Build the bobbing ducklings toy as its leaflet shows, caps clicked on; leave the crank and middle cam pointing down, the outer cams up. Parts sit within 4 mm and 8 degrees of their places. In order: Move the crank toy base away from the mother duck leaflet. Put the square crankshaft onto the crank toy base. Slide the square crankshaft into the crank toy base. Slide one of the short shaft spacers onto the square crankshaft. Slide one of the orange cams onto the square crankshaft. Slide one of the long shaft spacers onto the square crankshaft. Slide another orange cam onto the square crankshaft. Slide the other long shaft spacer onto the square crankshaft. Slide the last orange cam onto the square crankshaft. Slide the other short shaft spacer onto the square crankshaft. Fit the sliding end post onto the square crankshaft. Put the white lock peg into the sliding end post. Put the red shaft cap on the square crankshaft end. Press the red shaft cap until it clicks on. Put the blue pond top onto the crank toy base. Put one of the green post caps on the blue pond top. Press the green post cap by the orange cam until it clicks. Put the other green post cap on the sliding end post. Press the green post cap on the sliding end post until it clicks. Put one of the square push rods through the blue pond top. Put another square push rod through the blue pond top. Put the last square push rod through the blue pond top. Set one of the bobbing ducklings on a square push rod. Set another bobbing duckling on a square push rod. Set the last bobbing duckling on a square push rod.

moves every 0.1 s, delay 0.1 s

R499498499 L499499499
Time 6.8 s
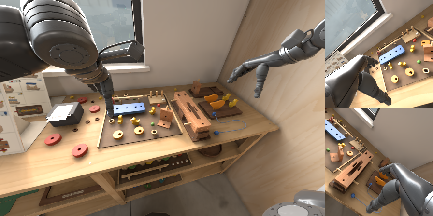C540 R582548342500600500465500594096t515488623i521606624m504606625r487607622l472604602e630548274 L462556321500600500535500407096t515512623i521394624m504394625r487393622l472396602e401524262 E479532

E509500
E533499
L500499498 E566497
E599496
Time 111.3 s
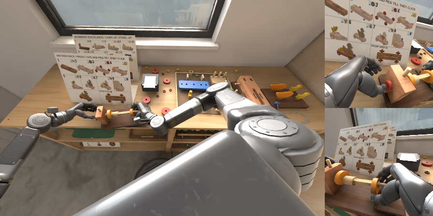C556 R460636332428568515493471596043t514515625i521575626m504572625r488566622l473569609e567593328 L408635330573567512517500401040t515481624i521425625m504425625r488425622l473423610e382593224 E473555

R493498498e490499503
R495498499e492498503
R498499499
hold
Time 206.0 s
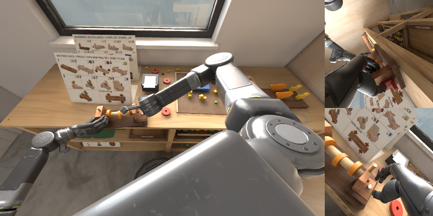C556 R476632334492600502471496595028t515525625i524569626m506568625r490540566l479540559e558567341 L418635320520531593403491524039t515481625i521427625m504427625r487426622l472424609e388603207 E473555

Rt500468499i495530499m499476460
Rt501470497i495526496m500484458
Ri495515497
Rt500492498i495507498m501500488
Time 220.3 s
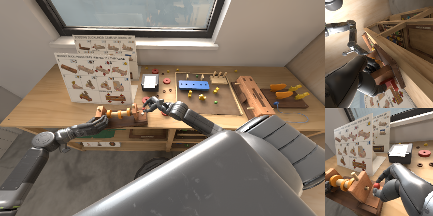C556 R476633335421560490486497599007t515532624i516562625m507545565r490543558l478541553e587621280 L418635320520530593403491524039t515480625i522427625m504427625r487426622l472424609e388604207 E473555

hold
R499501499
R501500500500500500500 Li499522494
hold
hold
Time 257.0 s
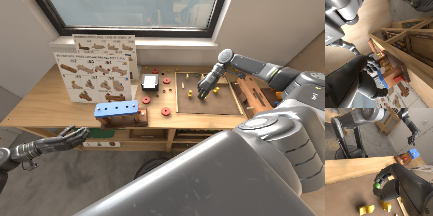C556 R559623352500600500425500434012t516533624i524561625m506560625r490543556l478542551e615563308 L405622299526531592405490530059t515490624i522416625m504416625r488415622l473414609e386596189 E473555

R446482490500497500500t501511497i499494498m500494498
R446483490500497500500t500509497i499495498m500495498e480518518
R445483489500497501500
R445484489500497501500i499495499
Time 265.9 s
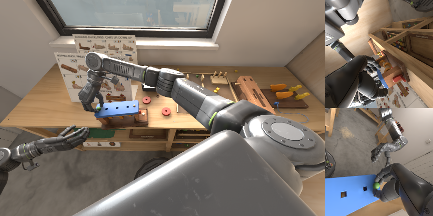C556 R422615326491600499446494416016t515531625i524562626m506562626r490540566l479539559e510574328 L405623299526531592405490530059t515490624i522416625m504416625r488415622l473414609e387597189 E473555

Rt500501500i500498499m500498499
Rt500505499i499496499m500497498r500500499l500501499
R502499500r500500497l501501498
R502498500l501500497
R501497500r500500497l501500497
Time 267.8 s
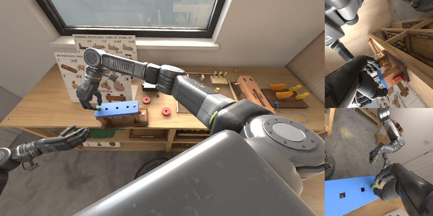C556 R423609326491600500443495418014t515532624i524562626m506561625r490541561l479540555e512571330 L405623299526531592405490530059t515490624i522416625m504416625r488415622l473414609e387597189 E473555

R511483505500515500500i500508500r500499504l500498503
R514484508500518500500m500505500r500500502l500499503
R516487509500519500500r500500502
R519489511500520500500
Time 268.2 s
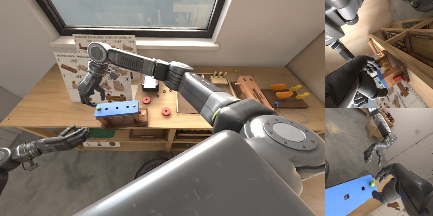C556 R427603329491600502426495433031t515524624i524570626m506570625r490540565l478539559e522571335 L405623299526531592405490530059t515490624i522416625m504416625r488415622l473414609e387597189 E473555

R521490512499521499500e532496511
R523491514499520499500
R525493515500520500500
R528495517500521500500
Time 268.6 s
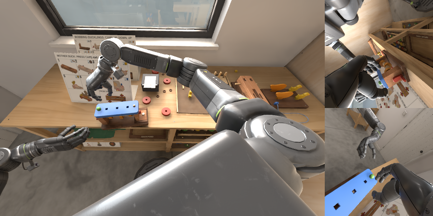C556 R435600334493600504411495454031t515524624i524570626m506570625r490540566l478539559e532570338 L405623299526531592405490530059t515490624i522416625m504416625r488415622l473414609e387597189 E473555

R530496518499521500500
R531496519499520500500
R533498520499520499500
R534500521500520499500
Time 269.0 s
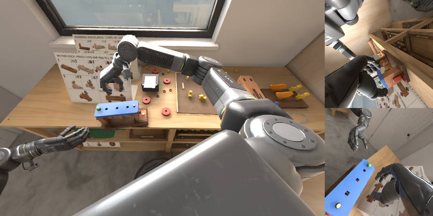C556 R448599343494600505401495486031t515524624i524570626m506570625r490540566l478539559e549570340 L405623299526531592405490530059t515490624i522416625m504416625r488415622l473414609e386597189 E473555

R536501522500521499500
R537501523500521500500e535495498
R538502524499520500500
R539504525499520500500
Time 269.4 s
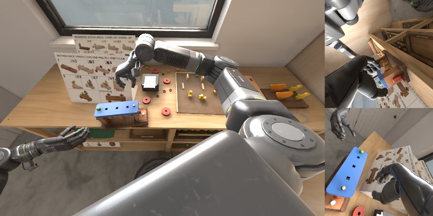C556 R461600351496600506401495512031t515524624i524570626m506570625r490540566l478539559e561569340 L405623299526531592405490530059t515490624i522416625m504416625r488415622l473414609e386597189 E473555

R540505525499520499500
R541506526500520499500
R541506526500520499500
R541507527499521500500
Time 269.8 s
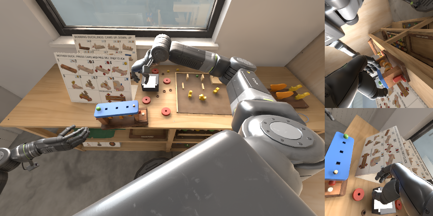C556 R477602362498600506408496539031t515524624i524570626m506570625r490540566l478539559e574569337 L405622299526531592405490530059t515490624i522416625m504416625r488415622l473414609e386597189 E473555

R542508527499521500500
R543509527500521500500
R543509527500520500500e525495488
R543510528499520500500e522494489
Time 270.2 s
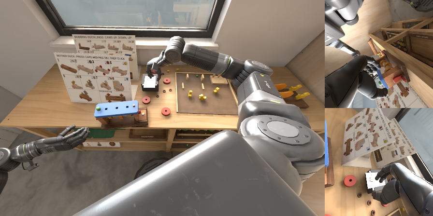C556 R494606373500600505424496565031t515524624i524570626m506570625r490540566l478539559e586568332 L405622299526531592405490530059t515490624i522416625m504416625r488415622l473414609e386597189 E473555

R542510528499520499500
R542511527500521499500
R542511527500521500500
R541512527500520500500
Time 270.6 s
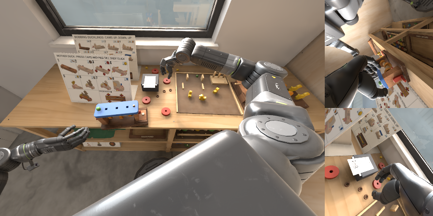C556 R511610384501600504445498584031t515524624i524570626m506570625r490540566l478539559e594567328 L405622299526531592405490530059t515490624i522416625m504416625r488415622l473414609e386597189 E473555

R541512527500520500500
R540513526500520500500
R539513525500521500500
R538513525500521500500
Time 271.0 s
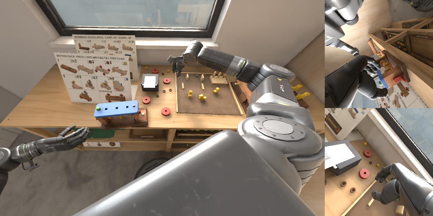C556 R530617396501600502475498597031t515524624i524570626m506570625r490540566l478539559e598567324 L405622299526531592405490530059t515490624i522416625m504416625r488415622l473414609e386597189 E473555

R538512524500521500500e501500499
R536513523500520500500e499500501
R535513523500520500500
R533514521499520500500
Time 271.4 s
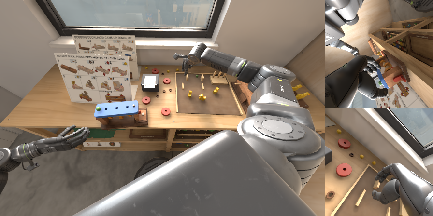C556 R545622406501600501504499600031t515524624i524570626m506570625r490540566l478539559e598568324 L405622299526531592405490530059t515490624i522416625m504416625r488415622l473414609e386597189 E473555

R532513521500521500500
R530513520500521500500
R528513518500521500500
R527513517500521500500
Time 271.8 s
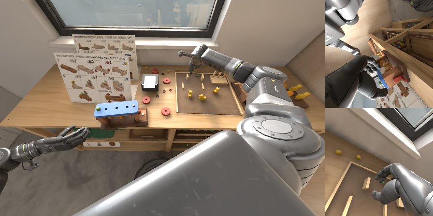C556 R556627414501600500529500596031t515524624i524570626m506570625r490540566l478539559e595570325 L405622299526531592405490530059t515490624i522416625m504416625r488415622l473414609e386597189 E473555

R525512516501520500500
R522511514501520500500
R520511513500520500500
R518512512500521500500
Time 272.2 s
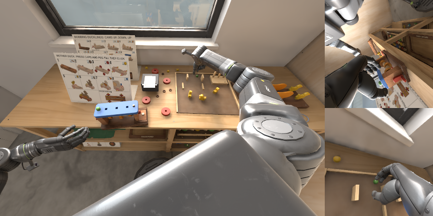C556 R566633420500600500556500583031t515524624i524570626m506570625r490540566l478539559e589573329 L405622299526531592405490530059t515490624i522416625m504416625r488415622l473414609e386597189 E473555

R516511510500520500500
R512509508501518500500
R510507506501516500500
R506506503500512500500
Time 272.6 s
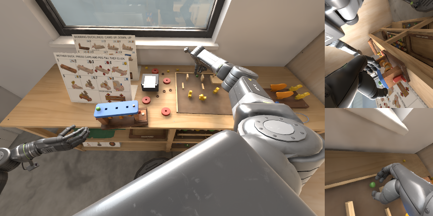C556 R573638424500600500578500563031t515524624i524570626m506570625r490540566l478539559e577576333 L405622298526531592405490530059t515490624i522416625m504416625r488415622l473414609e386596189 E473555

R504503502500507500500
R502500501500503500500
hold
hold
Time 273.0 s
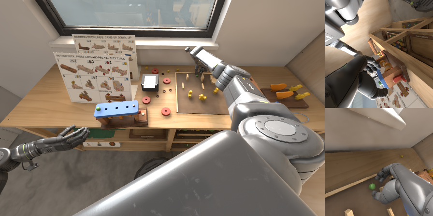C556 R574639425499600500582501558031t515524624i524570626m506570625r490540566l478539559e573576335 L405622298526531592405490530059t515490624i522416625m504416625r488415622l473414609e386596189 E473555

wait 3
R499499499
hold
R499499499 L500499499
hold
hold
R500505499
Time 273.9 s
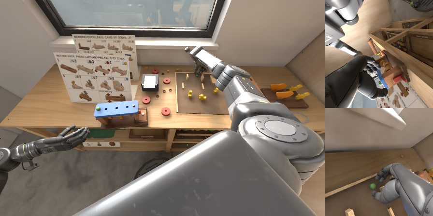C556 R573639425499600500582501558031t515524624i524570626m506570625r490540566l478539559e573576335 L405622298526531592405490530059t515490624i522416625m504416625r488415622l473414609e386597189 E473555

R499511499501501499500
R499514499
R500512499
R501508500
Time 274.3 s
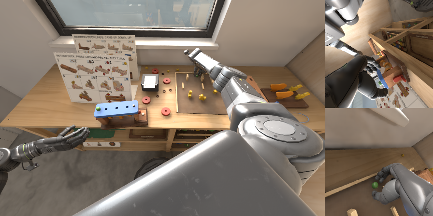C556 R573643425500600500582500557031t515524624i524570626m506570625r490540566l478539559e571578335 L405622298526531592405490530059t515490624i522416625m504416625r488415622l473414609e386596189 E473555

R500503500t500503500i500495499m500497500
R500500500t500505500i500493499m500495500
R500499499m500495500
R500500499t500504500i500495500m500495500
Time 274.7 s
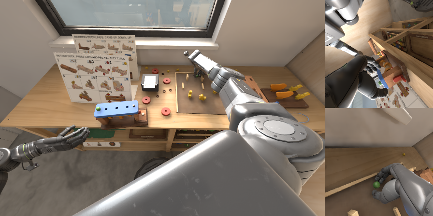C556 R573645425500600500582500557022t515528624i524564625m506566625r490540566l478539559e569579335 L405622298526531592405490530059t515490624i522416625m504416625r488415622l473414609e386596189 E473555

Rt500504500i500496500m500495500
Ri500496500m500495500
Rt500504500i500495500m500495500
Rt500499500m500495500
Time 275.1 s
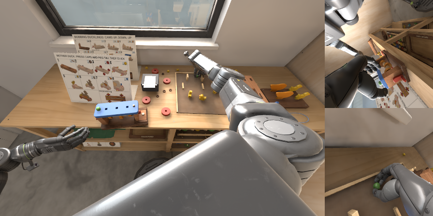C556 R573645425500600500582499557016t515530624i524560625m506561626r490540566l478539559e569579335 L405622298526531592405490530059t515490624i522416625m504416625r488415622l473414609e386596189 E473555

Rt500501500i499500500m500499500
Rt500507498i499499499m500497498l501500499
R500498499t501514496i499497498m500496497r500500497l501500497
R500496499t501517495i499494498m500494497
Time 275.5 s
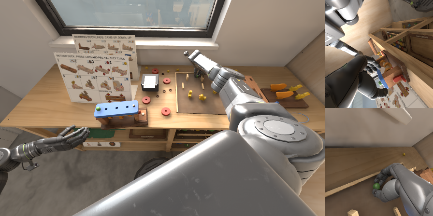C556 R573645425500600500582500557014t515530624i523559625m506560625r490540566l479539559e569579335 L405622298526531592405490530059t515490624i522416625m504416625r488415622l473414609e386596189 E473555

R499491499500499500500t501514496
R498485497500496500500i499493498m500493497r500500497l501500498e515492498
R494480494500492500500l501500498
R490476490500488500500r500500497l500500498
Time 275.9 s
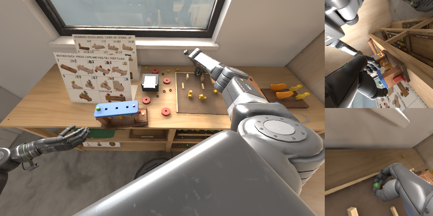C556 R572641424501600501579499561012t516532624i524559625m507560625r491540561l479539555e575577334 L405623299526531592405490530059t515490624i522416625m504416625r488415622l473414609e386597189 E473555

R483476485500484501500r500500497l500500498
R479476480500482501500
R473477475500481500500i499494498r499501497l500501498
R468477471499480500500
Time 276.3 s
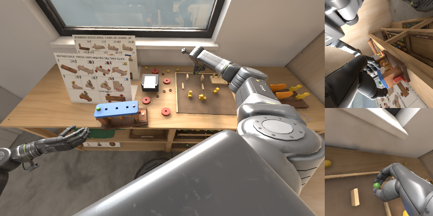C556 R565633418500600501565499576012t516532624i524559625m507560625r491540559l479539554e585574330 L405623299526531592405490530059t515490624i522416625m504416625r488415622l473414609e386597189 E473555

R464478468499480501500
R463479467499481501500t500513496r500501499l500501499
R461480466500482500500e514489494
R460481465499482500500
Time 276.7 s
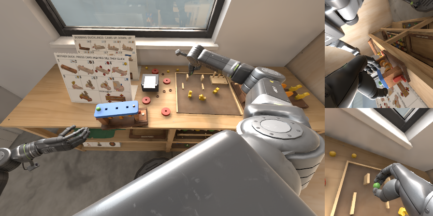C556 R549623404500600501539499592012t515532624i524559625m507560625r490541557l478541552e596570325 L405623299526531592405490530059t515490624i522416625m504416625r488415622l473414609e386597189 E473555

R459482464499482500500r500502499l500501499
R459483465499483501500
R458485464499484501500
R458486464499484500500
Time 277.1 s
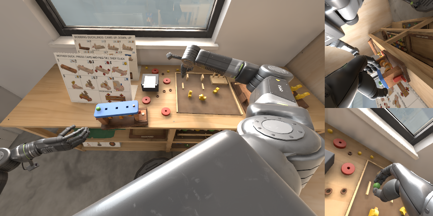C556 R532616389500600500516500599012t515532624i524559625m507560625r490543556l478542551e597568325 L405622299526531592405490530059t515490624i522416625m504416625r488415622l473414609e386597189 E473555

R458486463499484500500
R459486464500484500500
R459487465500484501500e487502508
R458488464499484501500e483501510
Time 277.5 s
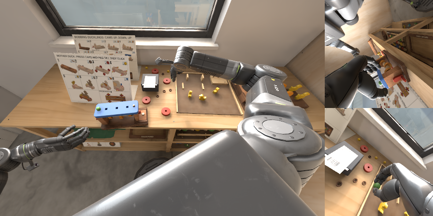C556 R517611376500600501496499600012t515532624i524559625m507560625r490543556l478542551e595569326 L405622299526531592405490530059t515490624i522416625m504416625r488415622l473414609e386597189 E473555

R458490464499484500500e480502512
R458491463500484500500
R458492463500483500500
R459492464499483500500
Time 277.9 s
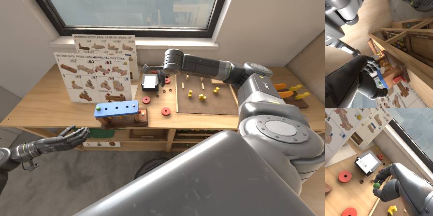C556 R500607361500600500473500596012t515532624i524559625m507560625r490543556l478542551e587570331 L405622299526531592405490530059t515490624i522416625m504416625r488415622l473414609e386597189 E473555

R459494463499482500500
R460496464500481500500
R462498466500481500500e471502509
R463499468499480501500
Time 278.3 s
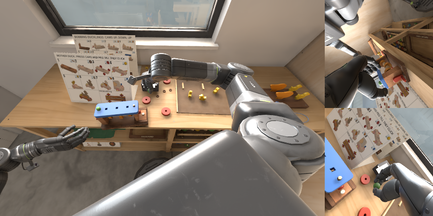C556 R481606344500600500446500584012t515532624i524559625m507560625r490543556l478542551e571573336 L405622299526531592405490530059t515490624i522416625m504416625r488415622l473414609e386596189 E473555

R468502472499480501500
R472505474500480500500
R477507479500481500500
R482507484500483501500
